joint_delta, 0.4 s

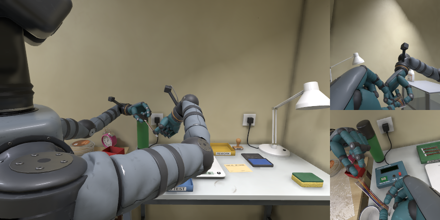R joints 79 6 -56 58 -88 78 -143, 487 120 228, -58 48 -65, 80 50 -33, 4, tips 18 33 107, 18 59 108, 6 45 64, -10 42 57, -21 41 52. L joints 63 32 -3 39 112 -104 -36, 508 211 283, -26 -85 -45, -59 51 -62, 14, tips 15 -26 124, 15 -67 126, 6 -44 74, -10 -40 66, -21 -39 60. Torso joints 641. Camera 54 -381 471, 69 70 -20, 71 -70 0

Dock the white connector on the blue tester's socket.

R500500500500500500500496t499503498i501496498m500500500r500499500l501500500 L378467542655527574534500t500500500i500500500m500500500r500500500l500500500
